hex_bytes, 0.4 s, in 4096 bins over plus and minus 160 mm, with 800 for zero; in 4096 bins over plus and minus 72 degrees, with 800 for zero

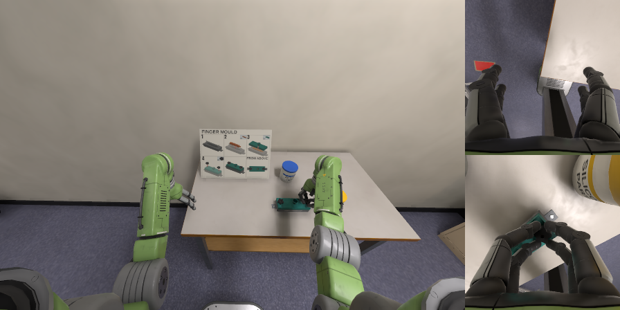R 377 693 427, 0 100 0, 77 0 -64, 4, tips 18 -9 146, 18 11 147, -18 13 147, -18 -10 147. L -244 616 354, 0 100 0, 99 0 14, 126, tips 18 74 147, 18 -74 147, -18 -74 147, -18 74 147. Base. Camera 755, 0 67 74, 100 0 0

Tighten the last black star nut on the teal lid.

7FB7FC8037FD801D90FFF8018777C08007397A18007587A78008AB7A08037FC802800800800000800800800800800800800800800800800800800800800
